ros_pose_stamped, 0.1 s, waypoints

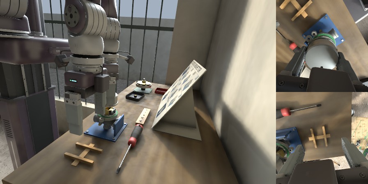R 368 -239 139, 1 0 -100, 0 -100 0, 90. L 336 -82 137, 1 0 -100, -65 76 -1, 70. Base. Camera 558 -514 325, -24 92 -32, 96 28 9
right_pose: {position: {x: 0.3682, y: -0.2386, z: 0.1389}, orientation: {x: -1.000, y: -0.001, z: -0.003, w: 0.002}}
right_gripper: {position: 0.0897}
left_pose: {position: {x: 0.3358, y: -0.0823, z: 0.1367}, orientation: {x: -0.348, y: 0.937, z: -0.003, w: 0.006}}
left_gripper: {position: 0.0701}
base: {forward: 0.0000, left: 0.0000, turn_left: 0.000}

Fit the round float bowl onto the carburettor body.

right_pose: {position: {x: 0.3682, y: -0.2389, z: 0.1388}, orientation: {x: -1.000, y: -0.003, z: -0.002, w: 0.001}}
left_pose: {position: {x: 0.3347, y: -0.0779, z: 0.1299}, orientation: {x: -0.351, y: 0.936, z: -0.003, w: 0.006}}
left_gripper: {position: 0.0601}
base: {forward: 0.0003, left: 0.0000, turn_left: 0.000}
